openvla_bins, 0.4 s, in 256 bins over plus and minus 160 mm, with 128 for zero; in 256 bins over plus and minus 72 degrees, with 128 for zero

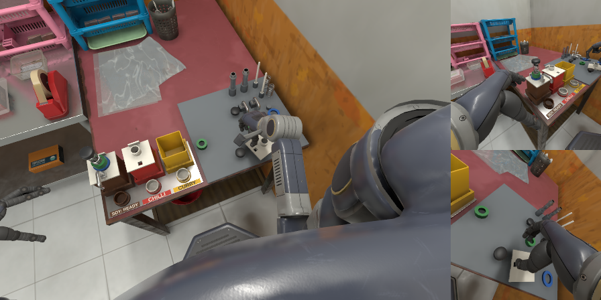R 79 -49 759, -3 44 90, -37 -84 40, 52, tips 15 13 124, 24 80 125, 6 80 125, -10 40 66, -22 39 59. L -464 163 556, 55 11 83, 8 98 -18, 96, tips 15 12 123, 21 -106 124, 4 -106 125, -13 -107 122, -28 -104 102. Base. Head -22 64. Camera 764, 0 -44 -90

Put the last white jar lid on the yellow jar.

173 128 151 129 138 145 137 128 128 128 128 128 128 128 128 128 128 128 128 128 128 128 128 128 128 128 128 128 255 128 128 128 128 128 128 128 128 128 128 128 128 128 128 128 128 128 128 128 128
